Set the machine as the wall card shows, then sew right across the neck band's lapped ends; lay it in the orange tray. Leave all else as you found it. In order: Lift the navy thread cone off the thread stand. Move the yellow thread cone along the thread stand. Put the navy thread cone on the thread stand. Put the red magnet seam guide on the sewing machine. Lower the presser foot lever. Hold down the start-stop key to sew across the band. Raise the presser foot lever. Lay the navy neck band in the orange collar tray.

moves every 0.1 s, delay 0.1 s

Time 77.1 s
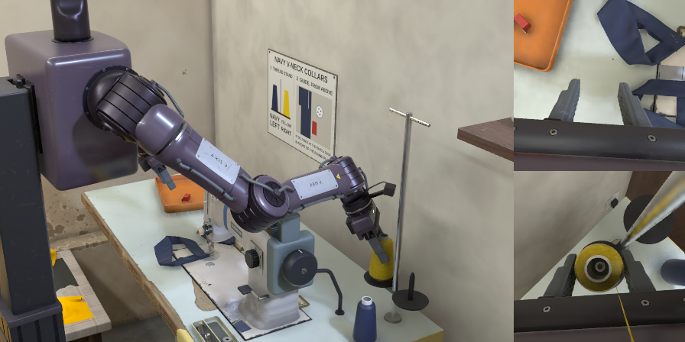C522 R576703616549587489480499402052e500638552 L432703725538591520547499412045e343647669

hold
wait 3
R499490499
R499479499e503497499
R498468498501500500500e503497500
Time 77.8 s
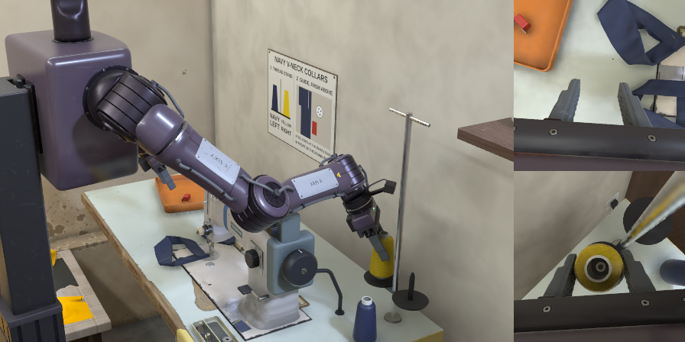C522 R576700616549587489480500402052e500638551 L432703725537591520547499412045e343647669

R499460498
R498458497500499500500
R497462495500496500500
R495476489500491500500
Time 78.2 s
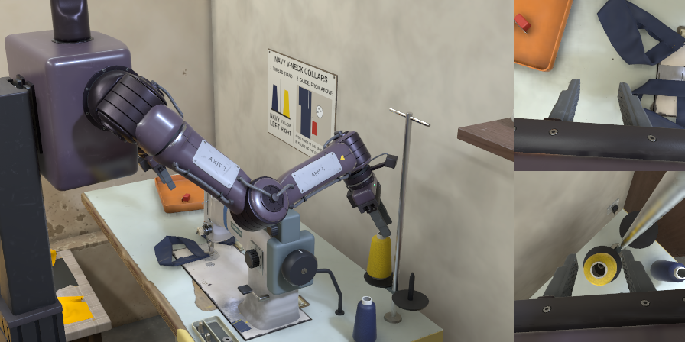C522 R576683616549587491481501402048e499639552 L432703725538591520547499412045e343647669

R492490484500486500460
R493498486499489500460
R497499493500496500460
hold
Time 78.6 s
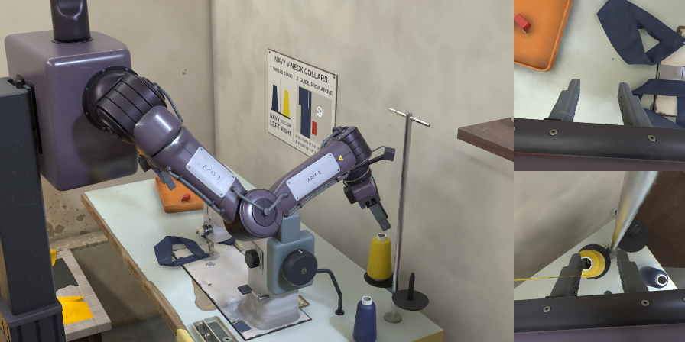C522 R573679611550586499497500400042e496642547 L432703724538591520547500412045e343647669

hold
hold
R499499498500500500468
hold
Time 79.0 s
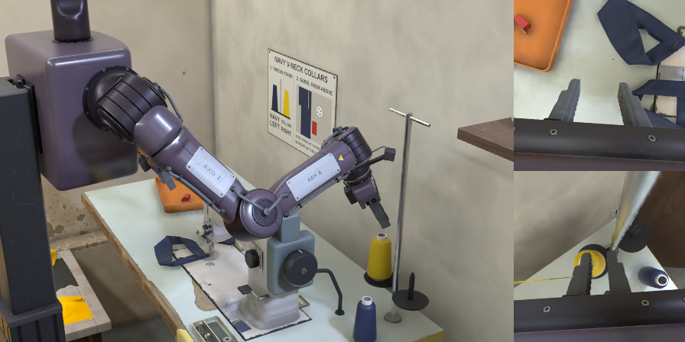C522 R573679611550587499497501400010e496642546 L432703725537591520547499412045e343647669

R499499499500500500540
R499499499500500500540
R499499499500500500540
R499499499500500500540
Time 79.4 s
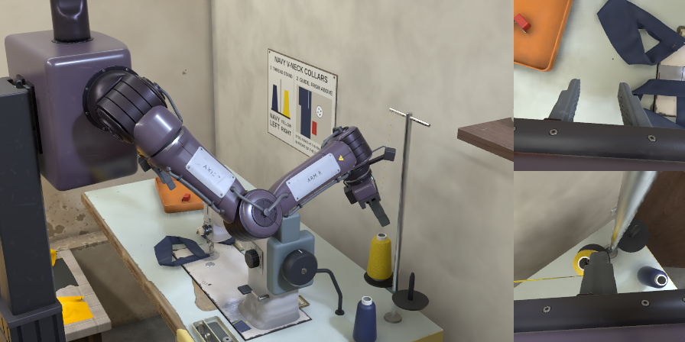C522 R573679611550587499497501400000e496642547 L432703725538591520547500412045e343647669

R499499499500500500540
R499499499500500500540
R499499499501500500540
R499499499501500500532
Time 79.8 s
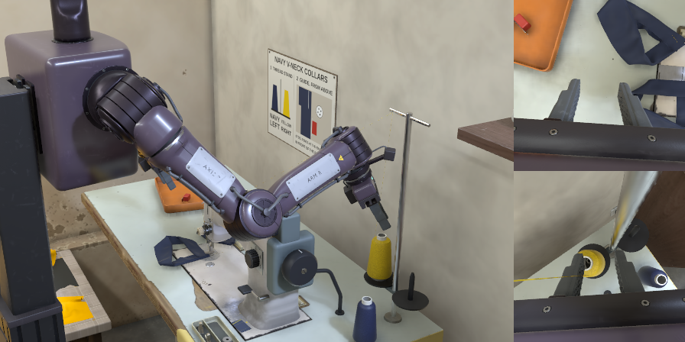C522 R573679611550587499497501400040e496642547 L432703725538591520547499412045e343647669

hold
hold
hold
R498501501500501500500
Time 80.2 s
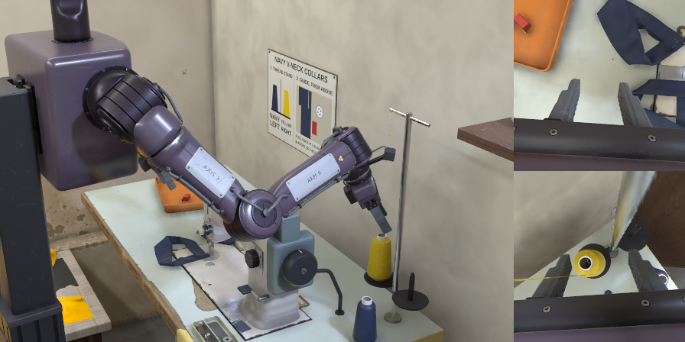C522 R573679611550587499497501400068e496642546 L432703725538591520547499412045e343647669

R495504504499504500500
R491510509499508500500
R488517515500511500500
R492526513500510500500
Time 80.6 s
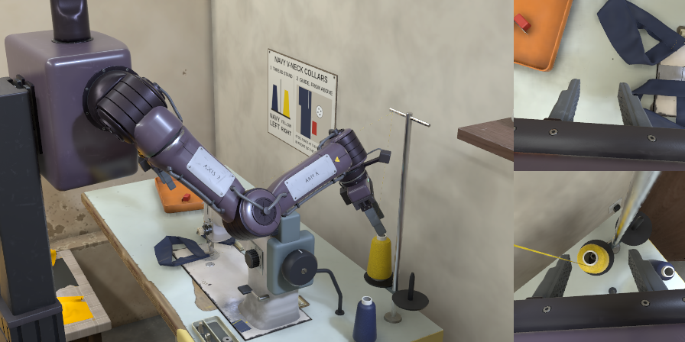C522 R571682614549587494488500401068e496643549 L432703725537591520547500412045e343647669

R500535506500506500500
R508534499500503500500
R511528496
R511520496
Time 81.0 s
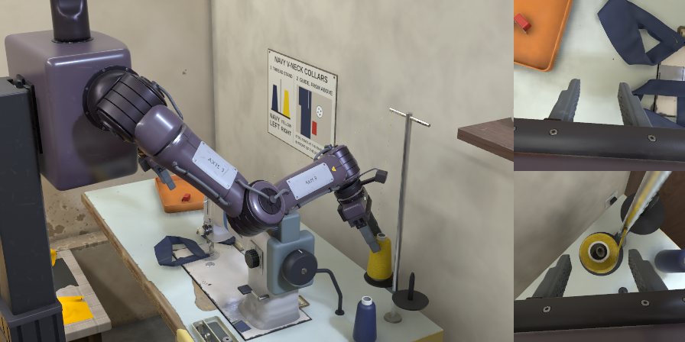C522 R572697617548587489479499402068e498641551 L432703725538591520547499412045e343647669

R508515496
R505509498
hold
hold
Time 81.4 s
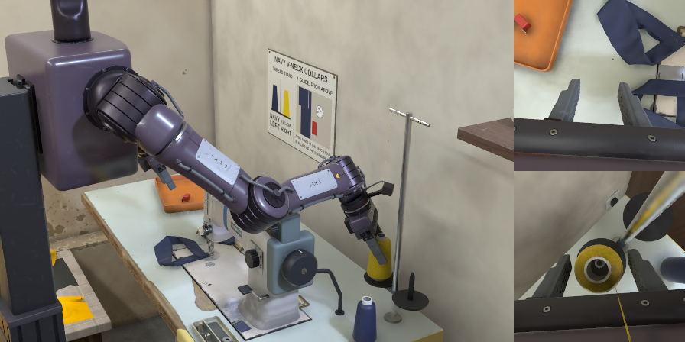C522 R575703616549587489479500402068e499639551 L432703725538591520547500412045e343647669

R499499498
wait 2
R499499499500500500460
R499499499500500500460
R499499499500500500460
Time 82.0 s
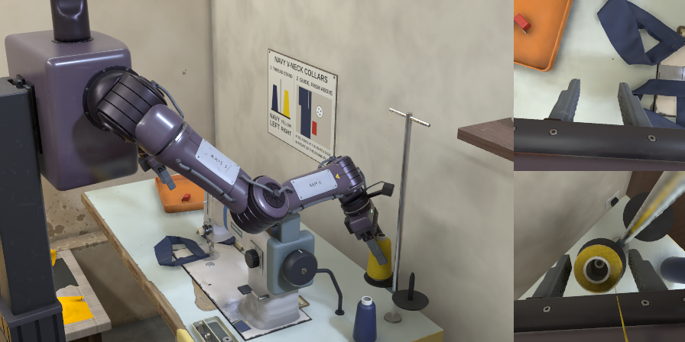C522 R575703616549587490480500402068e499639551 L432703725538591520547499412045e343647669

hold
R500499499500500499460
R500499499500500499490
R499500499500500500490
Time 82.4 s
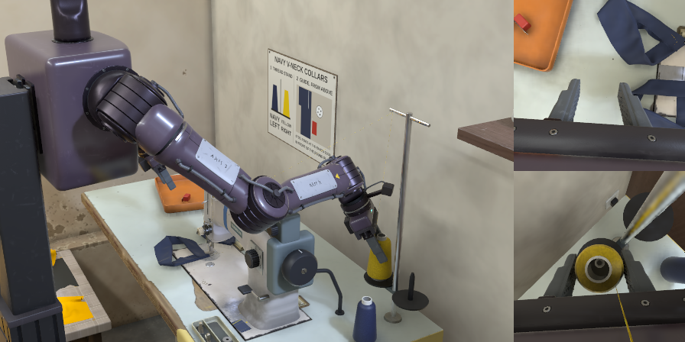C522 R575703616549587489480500402051e499639551 L432703725538591520547499412045e343647669

R499500498500500500490
hold
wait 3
R500490499
R500479499e503496502
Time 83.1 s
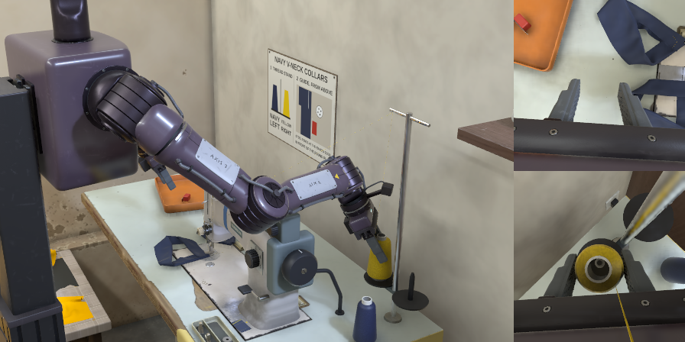C522 R575703616549586489480500402051e499639551 L432703725538591520547499412045e343647669

R501467499501500501500
R501460498
R500458497500499500500
R499461495500496500500
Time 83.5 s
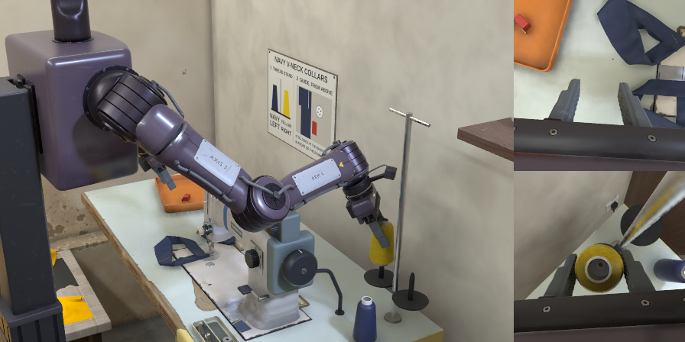C522 R576690616548587490480500402051e500638551 L432703725537591520547500412045e343647669

R496475489500491500500
R493489484500486500500
R491497481500484500500e497504477
R491498481500483500500
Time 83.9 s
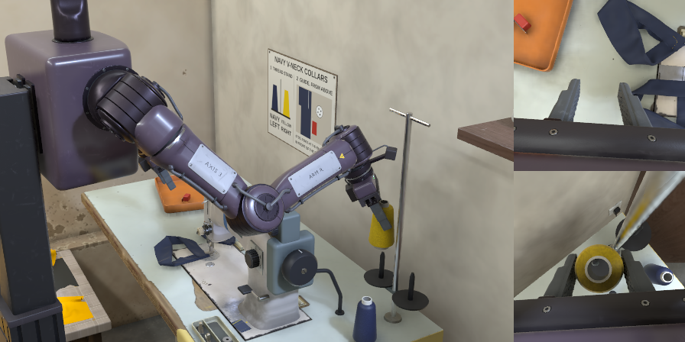C522 R574679612550587497493500400051e497642548 L432703725538591520547499412045e343647669

R491499482500483500500
R491499483500483501500
R493499484500483501500
R495499485500483500500
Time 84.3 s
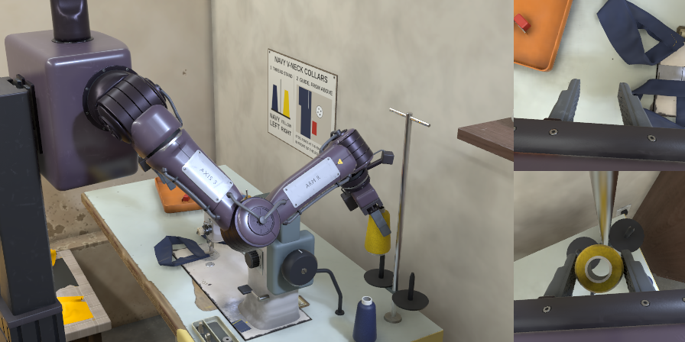C522 R570679604549587510520500402051e495642536 L432703725538591520547499412045e343647669

R498499487501483500500
R500499488501484500500
R503499489500484500500
R506500491500483500500
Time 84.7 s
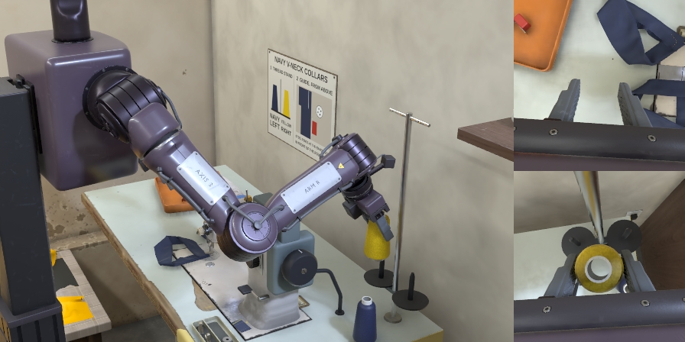C522 R569679599544587522544501410051e494640525 L432703725538591520547499412045e343647669

R509501493500483500500
R511500494500483500500
R514500496501483500500
R516500497501484500500
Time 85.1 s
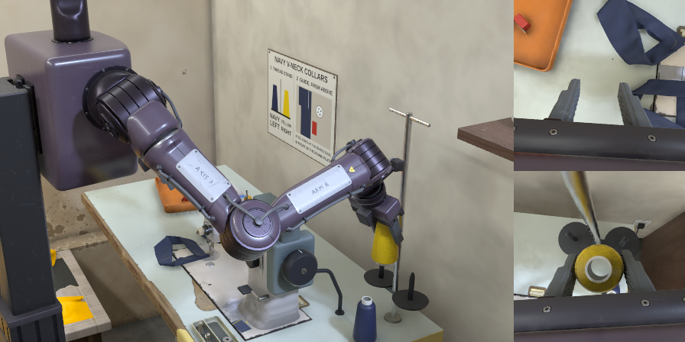C522 R573679596537587533566501425051e496636521 L432703725537591520547500412045e343647669

R517501497500484499500
R517501498499483499500
R518500498500483500500
R517500498500484500500
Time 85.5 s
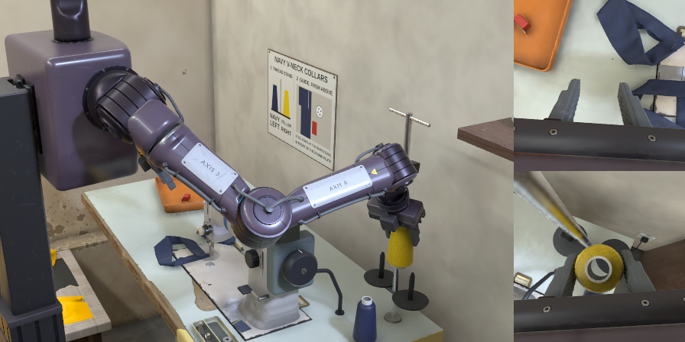C522 R581680595527587542583500445051e502631525 L432703725537591520547500412045e343647669

R512500498500488500500
R507499498500492500500
R503498499500496499500
hold
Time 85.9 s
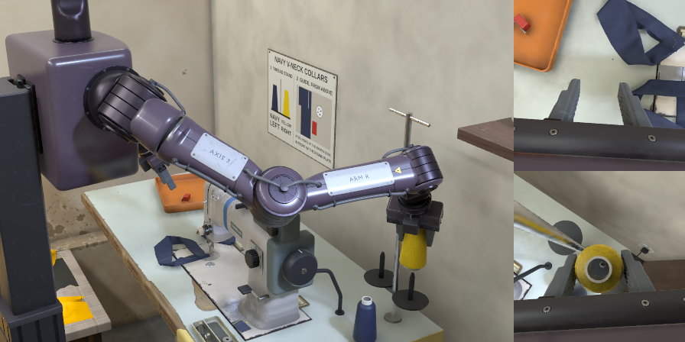C522 R588681594518587546592501462051e508624531 L432703725537591520547500412045e343647669

hold
hold
hold
hold
hold
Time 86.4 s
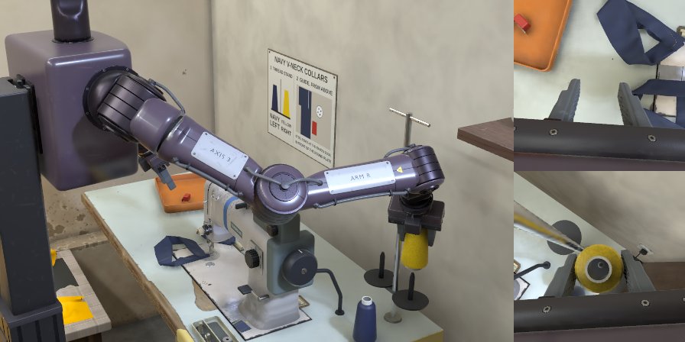C522 R588681594518587546593500463051e508624531 L432703725537591520547500412045e343647669

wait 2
R498506500
R498514500
R498521499
R498523499
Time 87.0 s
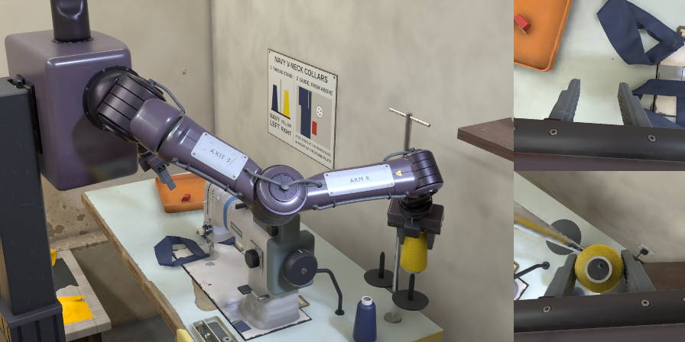C522 R588684594518587547593501463051e508625532 L432703724537591520547500412045e343647669

R498524500
R498524500
R498523500
R498519499
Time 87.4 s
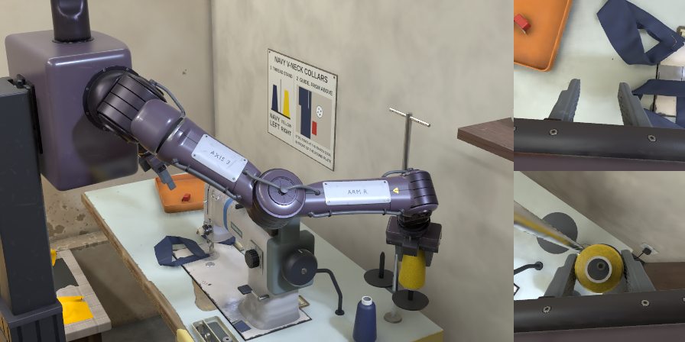C522 R588695595518587547593501463051e506628534 L432703725537591520547500412045e343647669

R498514499
R498509499
R499503500
hold
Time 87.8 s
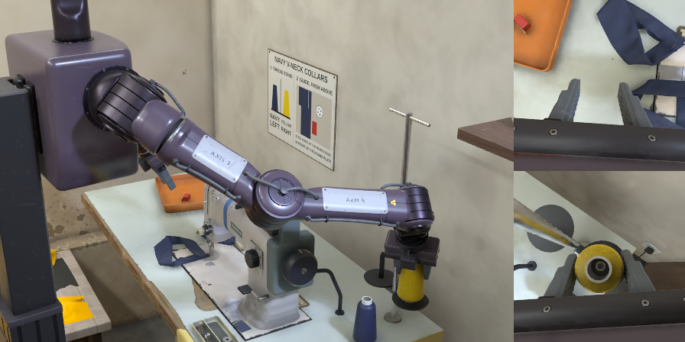C522 R588702595518587547593500463051e506629536 L432703725537591520547500412045e343647669

R498499499
hold
R498499499500500500517
hold
hold
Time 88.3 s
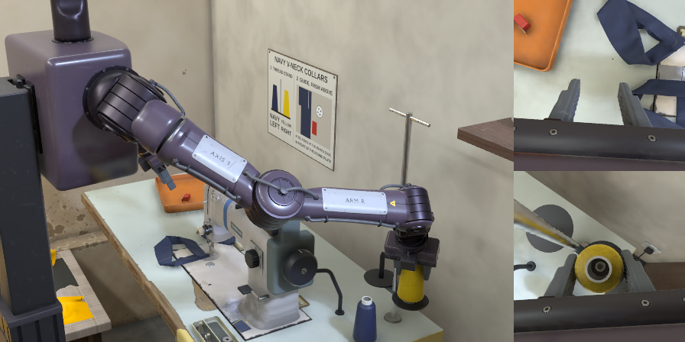C522 R588703595519587547593500463051e506629536 L432703725537591520547500412045e343647669

hold
R498498499
R497490495
R494481489
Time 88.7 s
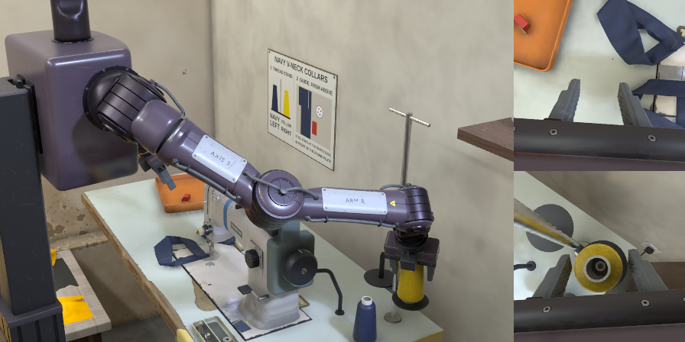C522 R587703594518587546593500463068e506629536 L432703725537591520547500412045e343647669

R488472482500501500500
R480471476500503500500
R469486475500506500500
R458504478500509500500
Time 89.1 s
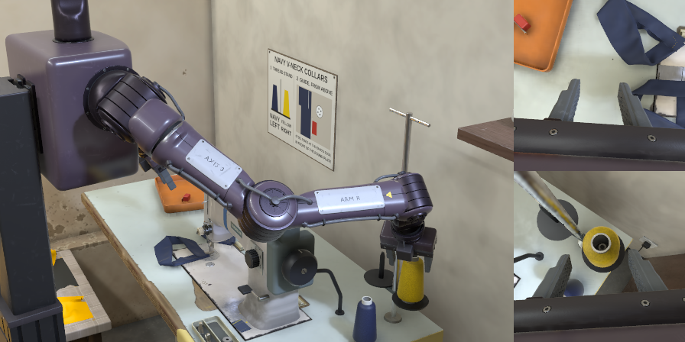C522 R583692587520587546592500460068e502630523 L432703725537591520547500412045e343647669

R454513481501511500500
R455516482501511500500
R461525485500509500500
R470532490500508500500
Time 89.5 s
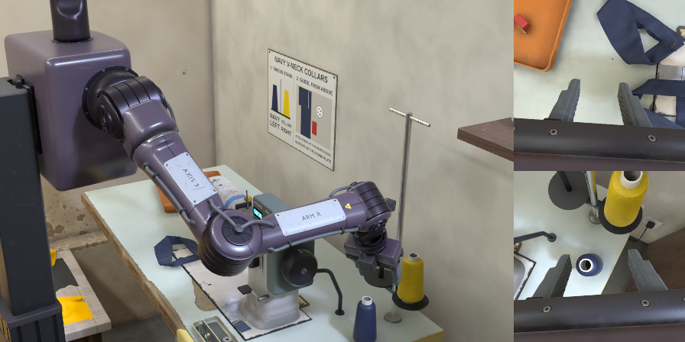C522 R564696578527587542585500447068e485635504 L432703724538591520547500412045e343647669

R484530497
R496523501
R500513502500500500500
hold
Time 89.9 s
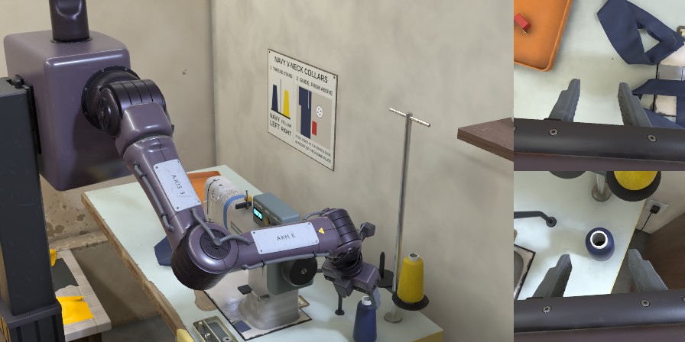C522 R556709576530587540580500441068e477639501 L432703724537591520547500412045e343647669

R498499499
hold
R499500500
R502507504
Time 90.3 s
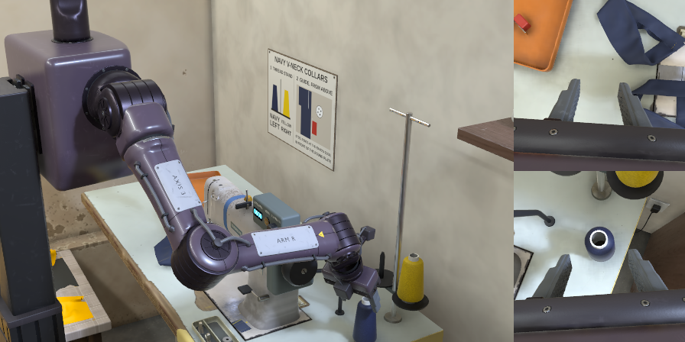C522 R556710576530587540580500440068e477639501 L432703725537591520547500412045e343647669

R505515507
R507521509
R508523511
R507521510501501500500
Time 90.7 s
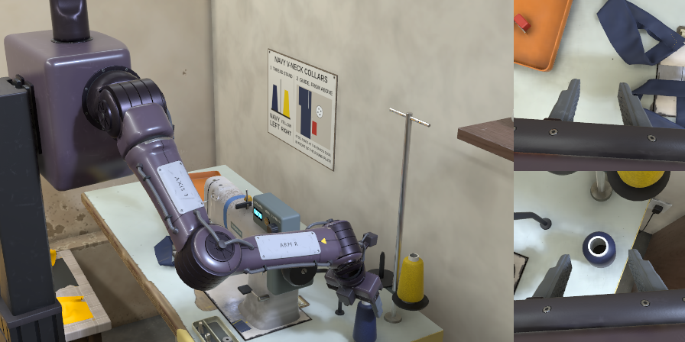C522 R558716579530587540580500441068e479642506 L432703725537591520547500412045e343647669

R505517508
R502509504
hold
hold
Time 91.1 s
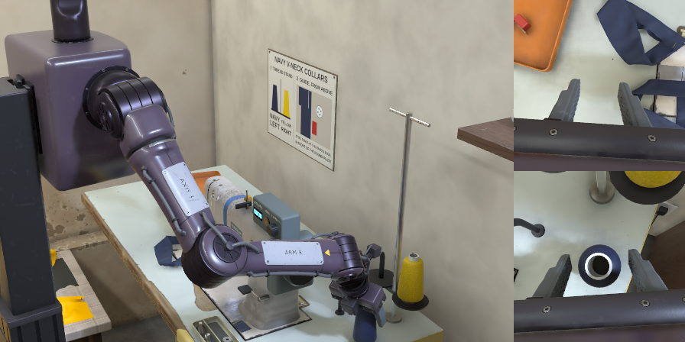C522 R561724583530586541580501440068e480645512 L432703725537591520547500412045e343647669

R499499499500500500460
R499499499500500500460
R499499500500500500460
hold
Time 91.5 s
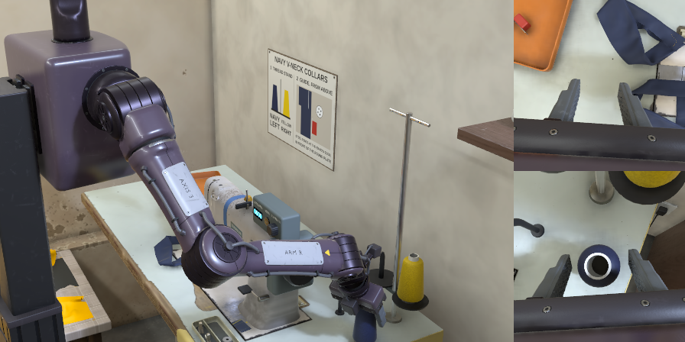C522 R561724583530586540580500440061e480645512 L432703725537591520547500412045e343647669

R499500500500500500460
R499500499500500500490
R499500499500500500490
R499500499500500500490
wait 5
R500490500499501500500
